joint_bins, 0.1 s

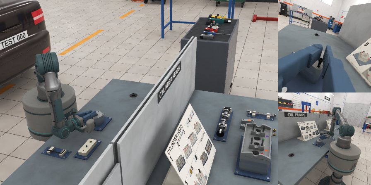R joints 23 57 120 59 88 1, 387 77 93, -13 99 -6, 99 13 3, 7. Torso joints 207. Base. Camera 1767 -833 1076, -65 60 -46, 70 72 -4

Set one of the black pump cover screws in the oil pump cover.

128 129 127 128 128 128 0 128 128 128 128
